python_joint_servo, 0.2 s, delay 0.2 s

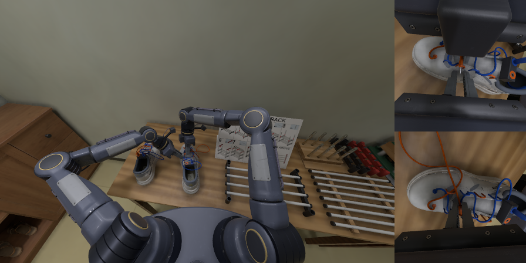R joints -9 67 35 70 -36 80 121, 456 56 903, -35 5 -94, -88 -36 31, 7. L joints 52 68 73 109 -59 56 -19, 436 94 895, -3 -60 -80, -88 -36 30, 13. Torso joints 527. Base. Head 0 49. Camera 52 1 1538, 66 0 -75, 0 -100 0
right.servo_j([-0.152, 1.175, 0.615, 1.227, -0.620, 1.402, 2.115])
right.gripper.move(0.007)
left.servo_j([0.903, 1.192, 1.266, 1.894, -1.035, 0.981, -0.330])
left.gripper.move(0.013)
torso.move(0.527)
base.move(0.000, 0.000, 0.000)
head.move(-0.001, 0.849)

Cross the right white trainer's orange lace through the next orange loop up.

right.servo_j([-0.155, 1.171, 0.614, 1.232, -0.623, 1.396, 2.118])
right.gripper.move(0.017)
left.gripper.move(0.000)
head.move(0.001, 0.849)
